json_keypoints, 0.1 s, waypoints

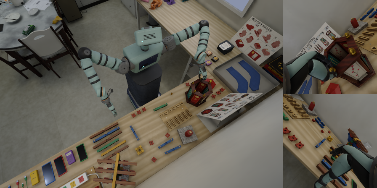R 315 -460 954, 0 0 -100, 100 0 0, 81, tips 13 -10 103, 18 89 104, 3 90 105. L 463 313 997, 3 0 -100, -100 -3 -3, 11, tips 13 -28 105, 18 -52 105, 3 -51 105. Base. Camera 803 -422 2052, -40 19 -90, 50 86 -4
{"right": {"points": [315.0, -459.9, 1074.3, 264.3, -459.8, 954.4, 364.9, -459.7, 954.1], "thumb": [12.6, -10.3, 103.3], "index": [17.8, 89.0, 104.3], "middle": [3.4, 89.6, 105.3]}, "left": {"points": [459.0, 314.0, 1117.1, 447.6, 313.0, 996.6, 478.7, 313.9, 997.7], "thumb": [12.6, -27.6, 104.7], "index": [18.0, -52.0, 105.2], "middle": [3.2, -50.6, 105.3]}, "base": [0.0, 0.0, 0.000]}

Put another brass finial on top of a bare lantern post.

{"right": {"points": [315.0, -459.7, 1074.2, 264.4, -459.6, 954.3, 365.0, -459.5, 954.0]}, "left": {"points": [458.9, 313.3, 1117.0, 442.8, 313.1, 996.4, 483.5, 314.3, 997.8], "thumb": [12.6, -21.6, 104.7], "index": [18.0, -58.0, 105.2], "middle": [3.2, -56.6, 105.3]}, "base": [0.0, -0.2, 0.000]}
